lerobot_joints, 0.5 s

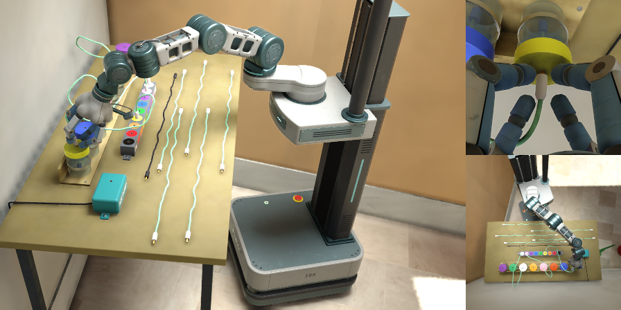R joints 13 -41 58 47 23 47 -34, 826 168 137, 49 -4 -87, 67 66 35, 31, tips 0 -24 157, 24 0 158, 0 25 158, -27 0 158. Torso joints 582. Base. Camera 730 1456 1049, -22 -76 -61, -97 23 6
{"j1.pos": 13.3, "j2.pos": -41.0, "j3.pos": 58.1, "j4.pos": 46.7, "j5.pos": 23.0, "j6.pos": 47.2, "j7.pos": -33.9, "grip.pos": 19, "thumb_x.pos": 0.0, "thumb_y.pos": -24.3, "thumb_z.pos": 157.2, "index_x.pos": 24.4, "index_y.pos": 0.0, "index_z.pos": 157.5, "middle_x.pos": 0.0, "middle_y.pos": 25.3, "middle_z.pos": 157.5, "ring_x.pos": -26.5, "ring_y.pos": 0.0, "ring_z.pos": 157.7, "t1.pos": 581.8, "forward.pos": 0.0, "left.pos": 0.0, "turn_left.pos": 0.0}

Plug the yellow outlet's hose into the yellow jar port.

{"j1.pos": 13.6, "j2.pos": -41.3, "j3.pos": 58.2, "j4.pos": 47.0, "j5.pos": 22.9, "j6.pos": 46.7, "j7.pos": -33.8, "grip.pos": 6, "thumb_x.pos": 0.0, "thumb_y.pos": -13.8, "thumb_z.pos": 157.2, "index_x.pos": 13.0, "index_y.pos": 0.0, "index_z.pos": 157.6, "middle_x.pos": 0.0, "middle_y.pos": 13.5, "middle_z.pos": 157.5, "ring_x.pos": -15.0, "ring_y.pos": 0.0, "ring_z.pos": 157.6, "t1.pos": 581.9, "forward.pos": 0.1, "left.pos": 0.0, "turn_left.pos": 0.0}
